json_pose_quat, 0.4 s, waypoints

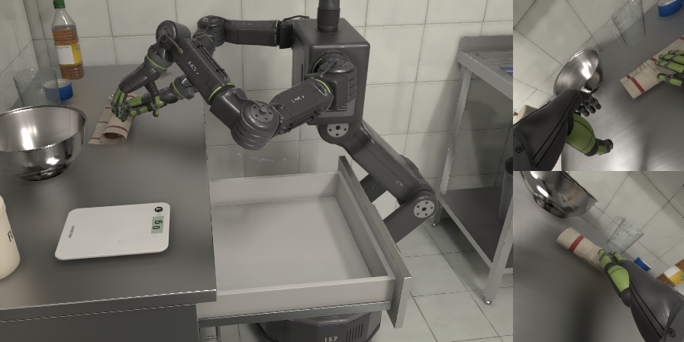R 566 22 898, 33 4 -94, 94 -3 33, 30, tips 55 104 74, 27 144 96, 5 155 100, -17 147 95, -40 122 86. L 553 233 1038, -1 0 -100, -100 1 1, 62, tips 15 -8 125, 21 -85 125, 4 -85 125, -13 -85 122, -28 -87 109. Base. Camera 379 1450 1572, -9 -86 -51, -99 10 -1
{"right": {"position": [0.566, 0.022, 0.898], "rotation": [0.104, 0.706, 0.687, 0.134], "gripper": 0.030, "thumb": [0.055, 0.104, 0.074], "index": [0.027, 0.144, 0.096], "middle": [0.005, 0.155, 0.100], "ring": [-0.017, 0.147, 0.095], "little": [-0.040, 0.122, 0.086]}, "left": {"position": [0.553, 0.233, 1.038], "rotation": [0.001, 0.704, -0.711, -0.004], "gripper": 0.062, "thumb": [0.015, -0.008, 0.125], "index": [0.021, -0.085, 0.125], "middle": [0.004, -0.085, 0.125], "ring": [-0.013, -0.085, 0.122], "little": [-0.028, -0.087, 0.109]}, "base": [0.000, 0.000, 0.000]}

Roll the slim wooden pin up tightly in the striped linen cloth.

{"right": {"position": [0.565, 0.022, 0.892], "rotation": [0.100, 0.707, 0.688, 0.130], "gripper": 0.029, "thumb": [0.056, 0.104, 0.075], "index": [0.027, 0.143, 0.097], "middle": [0.004, 0.153, 0.103], "ring": [-0.017, 0.144, 0.098], "little": [-0.040, 0.123, 0.085]}, "left": {"position": [0.554, 0.233, 1.038], "index": [0.021, -0.085, 0.126], "middle": [0.004, -0.086, 0.125], "ring": [-0.013, -0.086, 0.122], "little": [-0.028, -0.088, 0.109]}}
